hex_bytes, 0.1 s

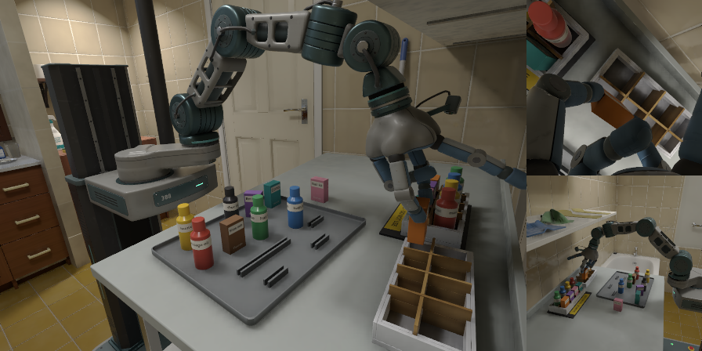R 247 196 418, 30 94 -16, -62 6 -78, 41, tips 0 -29 157, 126 0 136, 0 30 158, 24 0 99. Base. Camera 315, -2 30 95, 100 6 0

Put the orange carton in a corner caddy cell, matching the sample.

8027FC802800800800D6C800800800800800800800800800800800800800800800
